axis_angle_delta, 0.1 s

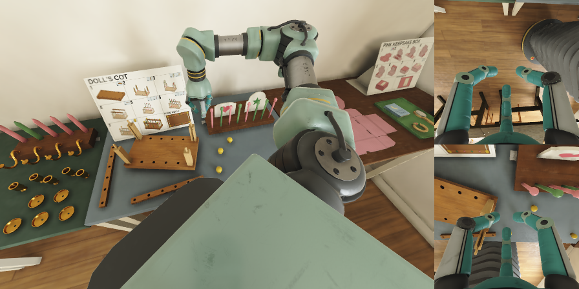R 448 -342 194, -1 -1 -100, -85 -52 2, 27, tips 0 -22 147, 18 11 146, -19 11 147. L 339 370 325, 0 0 -100, 0 -100 0, 38, tips 0 27 147, 23 -14 147, -23 -13 147. Base. Head -46 54. Camera 76 -52 607, 40 -42 -81, -72 -70 0

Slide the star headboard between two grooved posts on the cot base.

right position: -1.1 -5.5 0.2; rotation: 0.02 -0.02 -1.00 10.7; gripper: 2.8; thumb: 0.0 0.0 0.0; index: 0.0 0.0 0.0; middle: -0.1 0.0 0.0
left position: 0.0 0.0 0.0; gripper: 3.8; thumb: 0.0 0.0 0.0; index: 0.0 0.0 0.0; middle: 0.0 0.0 0.0
base: 0.0 0.0 0.0
